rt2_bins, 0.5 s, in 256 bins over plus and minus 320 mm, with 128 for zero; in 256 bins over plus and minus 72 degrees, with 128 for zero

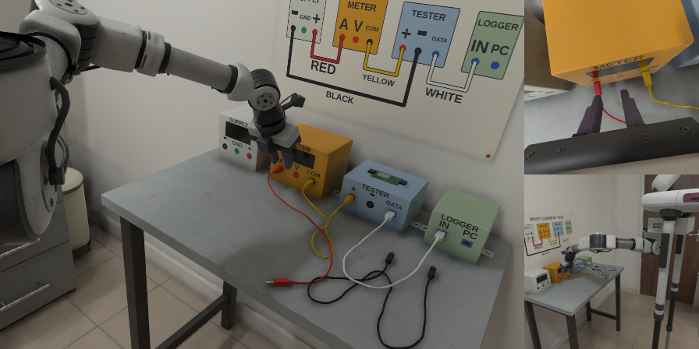R 868 230 88, 49 9 -87, 17 -98 0, 30. Base. Camera 202 -355 500, 64 62 -46, 72 -68 9

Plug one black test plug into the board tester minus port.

0 125 75 129 128 127 131 186 128 128 128
